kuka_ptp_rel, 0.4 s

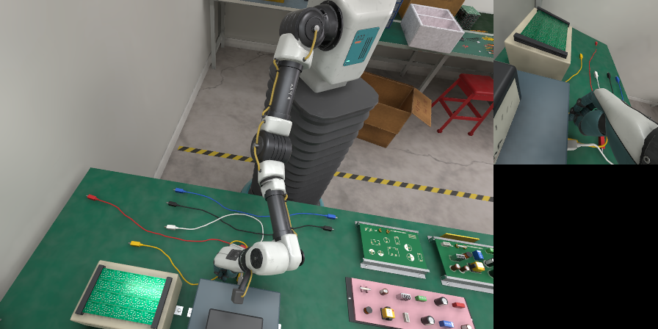R joints 28 26 51 -5 -98 133, 401 -557 70, 16 -4 -99, -83 -55 -11, 0, tips 16 60 116, 24 51 123, 5 50 123, -10 41 66, -21 39 60. Torso joints 417. Base. Camera 588 -650 870, -53 32 -78, 42 90 8

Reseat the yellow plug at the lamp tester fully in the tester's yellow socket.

PTP_REL {A1 -3.50, A2 0.64, A3 6.27, A4 1.55, A5 -3.16, A6 0.70}
GRIP(30.4)
SET_thumb({thumb_x -0.9, thumb_y -12.8, thumb_z -0.8})
SET_index({index_x 2.5, index_y 13.0, index_z 0.9})
SET_middle({middle_x -1.1, middle_y 14.0, middle_z 0.4})
